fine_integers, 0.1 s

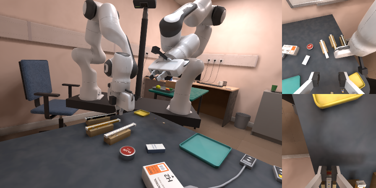R 436 15 38, 1 0 -100, 66 75 1, 9. L 463 175 232, 49 -57 -66, -78 -62 -4, 37. Camera 1067 206 291, -96 -14 -23, -16 98 10
43604,1510,3760,11085,29331,55,889,46343,17502,23164,23295,-11561,10845,3715

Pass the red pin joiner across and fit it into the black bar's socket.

43885,1206,3660,11098,29321,44,0,46342,17506,23146,23296,-11561,10844,3715
